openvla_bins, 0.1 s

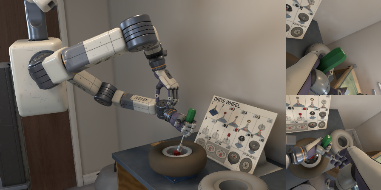R 86 28 1436, -26 89 36, 88 37 -30, 40, tips 15 19 124, 21 74 125, 4 74 126, -12 74 122, -28 76 109. L 180 135 1413, -10 25 -96, -94 -33 1, 14, tips 15 -7 124, 20 -37 70, 5 -36 69, -10 -34 61, -21 -40 52. Base. Camera 1562, -6 -97 -24

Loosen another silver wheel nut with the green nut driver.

129 128 127 130 168 139 106 128 128 128 128 128 128 128 128 128 128 128 128 128 128 128 128 130 128 128 128 129 44 128 128 128 128 128 128 128 128 128 128 128 128 128 128 128 128 128 128
